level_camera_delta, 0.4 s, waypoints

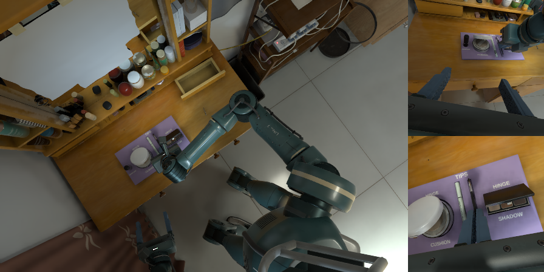R -153 1066 60, -31 87 38, 84 6 54, 4. L -170 962 -189, -28 58 76, 94 1 34, 86. Base. Camera 1097, 1 99 10, 100 -1 0

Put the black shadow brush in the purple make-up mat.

R500507500500500500515
